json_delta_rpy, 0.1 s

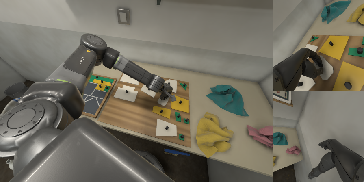R 350 -465 622, 0 0 -100, 87 -50 0, 96, tips 15 -12 123, 21 106 124, 4 106 125, -13 107 122, -28 104 102. L 477 102 31, 0 0 -100, -95 30 0, 16, tips 15 -31 125, 24 -62 125, 7 -63 125, -10 -40 66, -21 -39 59. Base. Head 33 52. Camera 56 39 600, 51 34 -79, 55 -84 0

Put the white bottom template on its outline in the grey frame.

{"left": {"position": {"x": 0.0, "y": -0.1, "z": -0.3}, "grip": 0.07, "thumb": {"thumb_x": 0.1, "thumb_y": -1.2, "thumb_z": 0.0}, "index": {"index_x": 0.0, "index_y": 1.1, "index_z": 0.0}, "middle": {"middle_x": 0.0, "middle_y": 1.2, "middle_z": 0.0}}}
